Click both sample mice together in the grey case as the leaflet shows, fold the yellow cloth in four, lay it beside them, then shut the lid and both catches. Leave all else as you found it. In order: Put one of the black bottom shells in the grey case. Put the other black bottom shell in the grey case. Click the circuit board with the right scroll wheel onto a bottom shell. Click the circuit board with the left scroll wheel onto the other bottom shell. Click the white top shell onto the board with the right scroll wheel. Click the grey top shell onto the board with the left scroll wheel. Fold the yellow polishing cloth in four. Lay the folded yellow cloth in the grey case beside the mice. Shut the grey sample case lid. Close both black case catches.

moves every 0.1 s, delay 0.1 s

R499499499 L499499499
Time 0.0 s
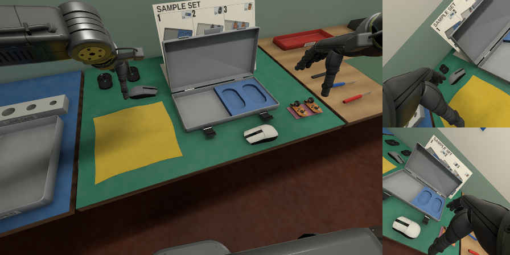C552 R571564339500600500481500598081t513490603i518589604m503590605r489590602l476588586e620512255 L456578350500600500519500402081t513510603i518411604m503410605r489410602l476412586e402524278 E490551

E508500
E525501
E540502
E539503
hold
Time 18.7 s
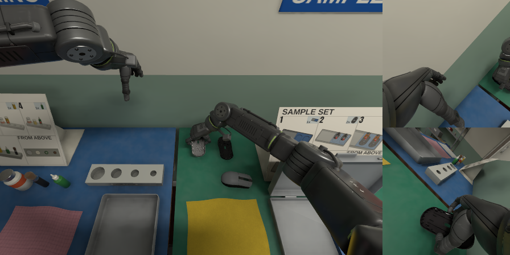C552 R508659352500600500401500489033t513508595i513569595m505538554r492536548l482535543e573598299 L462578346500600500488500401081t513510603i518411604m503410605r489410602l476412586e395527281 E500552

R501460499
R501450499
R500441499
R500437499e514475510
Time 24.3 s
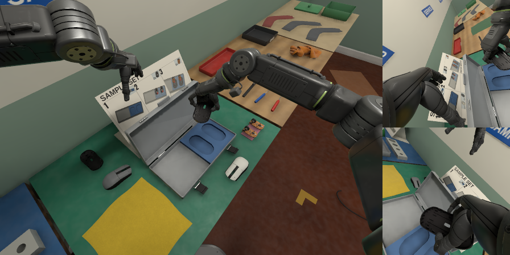C552 R511611357497599489405500531033t514508596i513569595m506538553r492536547l481535543e590568306 L462578346500600500488500401081t513510603i518411604m503410605r489410602l476412586e395527281 E500552

R507515508496522502500e506502496
R507516508496522503500
R507516508496522504500
R507516507496522504500
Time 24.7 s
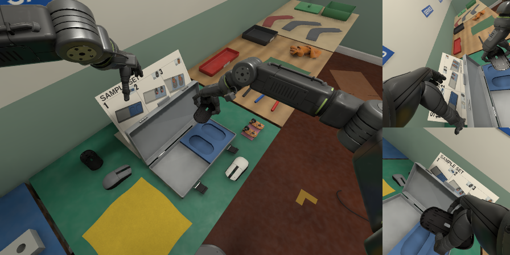C552 R513617360491599486417500555033t514508596i513569595m506538553r492536547l481535543e592570304 L462578346500600500488500401081t513510603i518411604m503410605r489410602l476412586e395527281 E500552

R508516507496522504500
R508515507497522504500
R508516507497522504500
R507516507498522504500
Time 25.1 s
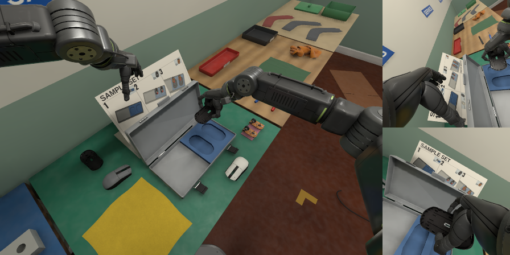C552 R516622363482597484434500575033t514508596i513569595m506538553r492536547l481535543e594572303 L462578346500600500488500401081t513510603i518411604m503410605r489410602l476412586e395527281 E500552

R507516507498522504500
R506516507498522505500
R507516506498522505500
R507517506498522505500e500510496
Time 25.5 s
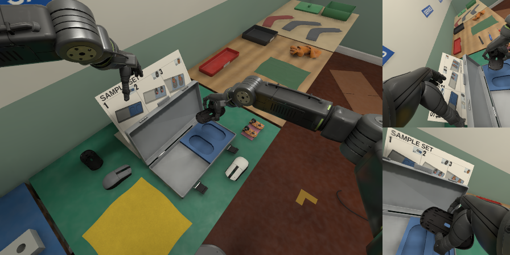C552 R517628366473595487456500590033t514508596i513569595m506538553r492536547l481535543e595575301 L462578346500600500488500401081t513510603i518411604m503410605r489410602l476412586e395527281 E500552

R507516506499522505500
R507517506499522505500
R506517506500522505500
R506517506500522505500
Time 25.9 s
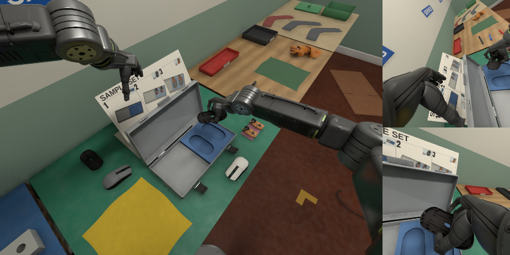C552 R520634369464593493481500598033t514508596i513569595m506538553r492536547l481535543e595579299 L462578346500600500488500401081t513510603i518411604m503410605r489410602l476412586e395527281 E500552

R506516505501522505500
R506517505501522505500
R505517505501523506500
R505517505501523506500
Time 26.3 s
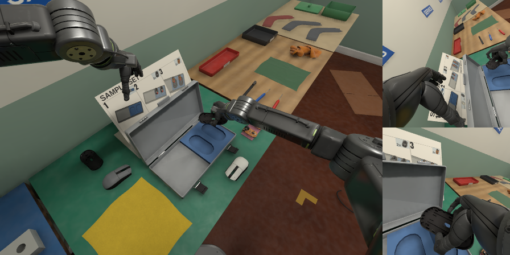C552 R521640372458591503508500600033t514508596i513569595m506538553r492536547l481535543e594586296 L462578346500600500488500401081t513510603i518411604m503410605r489410602l476412586e395527281 E500552

R505517504502522505500
R505518503502522505500e487519494
R505518503503522505500
R504518503503522505500
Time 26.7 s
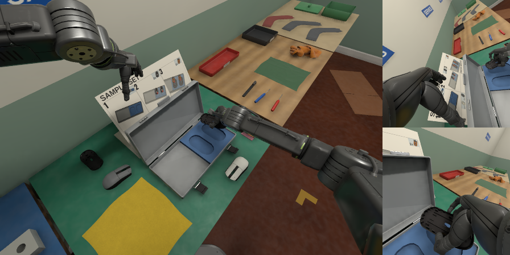C552 R523646374455588516534500594033t514508596i513569595m506538553r492536547l481535543e590594294 L462578346500600500488500401081t513510603i518411604m503410605r489410602l476412586e395527281 E500552

R503517502503521504500
R501515501502518503500
R501512499502514502500
R501509499502511502500
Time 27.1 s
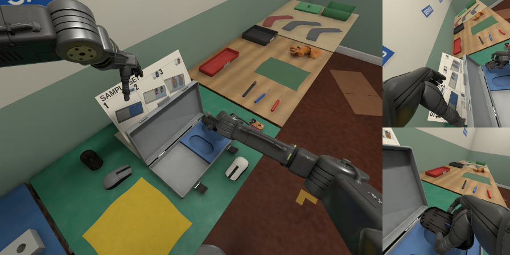C552 R524652376456585529555500584033t514508596i513569595m506538553r492536547l481535543e585601291 L462578346500600500488500401081t513510603i518411604m503410605r489410602l476412586e395527281 E500552

hold
hold
hold
hold
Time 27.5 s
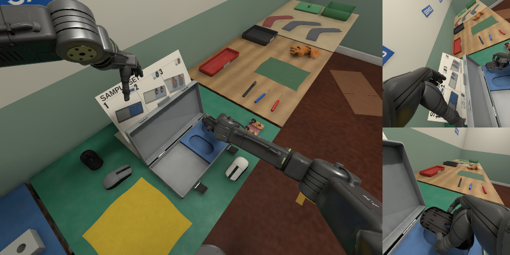C552 R524654376457584534561500579033t514508596i513569595m506538553r492536547l481535543e582603290 L462578346500600500488500401081t513510603i518411604m503410605r489410602l476412586e395527281 E500552

R500506500499500499500
R500513500498500498500
R500520501497499497500
R500522500498499497500
R501520500e489502503
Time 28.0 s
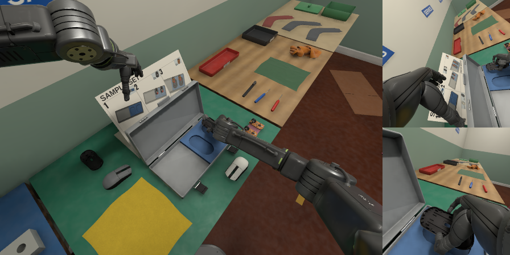C552 R524658376458585532561500579033t514508596i513569595m506538553r492536547l481535543e580604291 L462578346500600500488500401081t513510603i518411604m503410605r489410602l476412586e395527281 E500552

R500517499
R501512499
R500510499
R500507499
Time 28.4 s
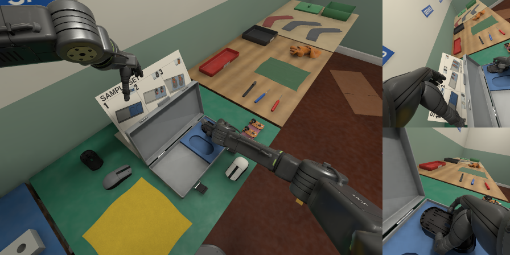C552 R524665376460586531560500580033t514508596i513569595m506538553r492536547l481535543e577605291 L462578346500600500488500401081t513510603i518411604m503410605r489410602l476412586e395527281 E500552

R501505499
R502502498
R503500497
R503500496499500500500
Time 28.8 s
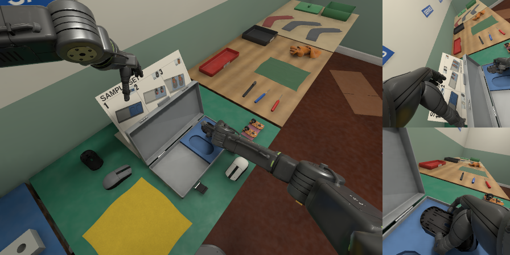C552 R524667376460586531560500580033t514508596i513569595m506538553r492536547l481535543e576606290 L462578346500600500488500401081t513510603i518411604m503410605r489410602l476412586e395527281 E500552

R503500496499500499500
hold
hold
hold
